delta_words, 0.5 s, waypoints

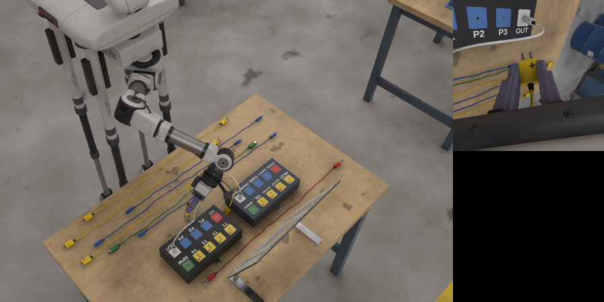R -109 1437 924, -52 76 -39, -25 -58 -78, 23. Base. Camera 1649, 1 77 64, 100 -1 0

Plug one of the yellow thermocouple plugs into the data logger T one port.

R right 76 down 8 away 5 tipaway 20 ccw 31 tipleft 11 close 23 B500500500
